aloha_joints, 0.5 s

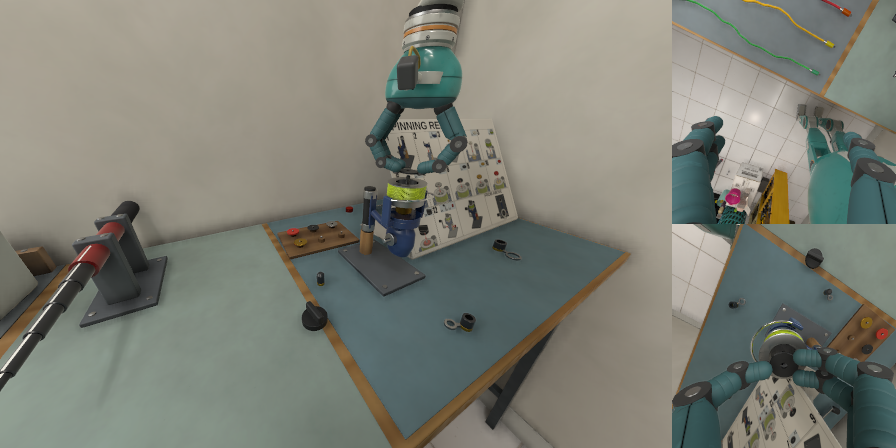R joints 99 105 -95 126 101 -76 23, 328 -380 195, 1 0 -100, 96 28 1, 19, tips 0 -20 130, 12 17 130, -12 16 131. L joints 58 99 -17 125 -62 108 -33, 291 342 337, 1 0 -100, 10 -100 0, 126, tips 0 75 145, 12 -74 147, -12 -74 147. Torso joints 486. Base. Head -46 26. Camera 173 -66 272, 63 -65 -43, -72 -70 0
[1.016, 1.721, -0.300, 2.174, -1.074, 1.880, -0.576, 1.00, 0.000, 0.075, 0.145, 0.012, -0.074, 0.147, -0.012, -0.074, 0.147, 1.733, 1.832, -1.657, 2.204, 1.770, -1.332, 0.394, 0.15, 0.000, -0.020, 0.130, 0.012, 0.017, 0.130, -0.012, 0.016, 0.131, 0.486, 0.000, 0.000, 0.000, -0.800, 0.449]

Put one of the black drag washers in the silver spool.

[1.017, 1.721, -0.301, 2.175, -1.074, 1.881, -0.576, 1.00, 0.000, 0.075, 0.145, 0.012, -0.074, 0.147, -0.012, -0.074, 0.147, 1.720, 1.826, -1.663, 2.197, 1.771, -1.319, 0.386, 0.04, 0.000, -0.017, 0.128, 0.012, 0.014, 0.129, -0.012, 0.014, 0.130, 0.486, 0.000, 0.000, 0.000, -0.800, 0.449]
